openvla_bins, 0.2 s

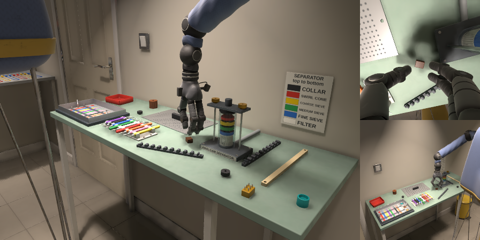R 35 25 1034, -1 95 32, 44 29 -85, 41, tips 0 -32 176, 15 31 178, -15 31 178. Base. Camera 1267, 0 -95 -32

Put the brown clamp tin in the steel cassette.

128 128 127 128 154 138 68 128 128 128 128 128 128 128 128 128 128 128 128
